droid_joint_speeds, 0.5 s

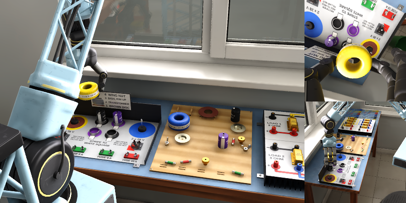R joints -1 41 41 102 -34 50 -68, 628 340 165, -1 0 -100, -58 81 0, 78, tips 0 -54 176, 30 95 176, 0 47 177, -30 95 176. Torso joints 505. Base. Camera -294 -512 841, 73 44 -52, 49 -87 -4

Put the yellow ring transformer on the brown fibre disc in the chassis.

[-0.29, 0.27, -0.11, -0.05, -0.23, -0.17, 0.03, 0.58, 0.000, 0.000, 0.000, 0.000, 0.000, 0.000, 0.000, 0.000, 0.000, 0.000, 0.000, 0.000, -0.001, 0.000, 0.000, 0.000]
